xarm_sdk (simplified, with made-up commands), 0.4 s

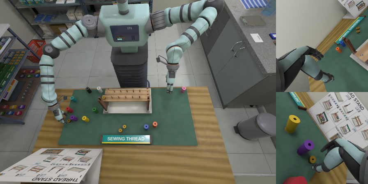R 598 -436 60, 0 0 -100, 96 27 0, 30, tips 13 10 104, 13 69 105, 5 36 62. L 454 268 267, 0 0 -100, -100 0 0, 61, tips 13 -3 105, 18 -76 105, 4 -76 105. Base. Camera 841 132 913, -47 -6 -88, -2 100 -5
right.set_servo_cartesian([597.5, -436.1, 60.1, 180.0, -0.1, 105.6])
right.set_gripper_position(317)
right.move_thumb(12.6, 9.8, 104.4)
right.move_index(12.8, 68.7, 105.5)
right.move_middle(5.2, 36.2, 62.1)
left.set_servo_cartesian([454.4, 268.3, 267.5, -179.9, 0.0, -90.1])
left.set_gripper_position(642)
left.move_thumb(12.9, -2.5, 104.6)
left.move_index(17.8, -75.7, 105.3)
left.move_middle(3.9, -76.3, 105.4)
base.move(0.0, 0.0, 0.0)

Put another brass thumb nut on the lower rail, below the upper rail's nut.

right.set_servo_cartesian([598.4, -435.0, 50.9, 180.0, -0.1, 105.7])
right.set_gripper_position(250)
right.move_thumb(12.6, 16.8, 104.4)
right.move_index(12.8, 62.7, 105.5)
right.move_middle(5.2, 36.2, 62.2)
left.set_servo_cartesian([454.2, 268.2, 267.6, -179.9, 0.1, -90.1])
left.set_gripper_position(649)
left.move_thumb(13.0, -1.6, 104.6)
left.move_index(17.7, -76.1, 105.3)
left.move_middle(4.0, -76.4, 105.4)
base.move(0.0, -0.1, 0.0)
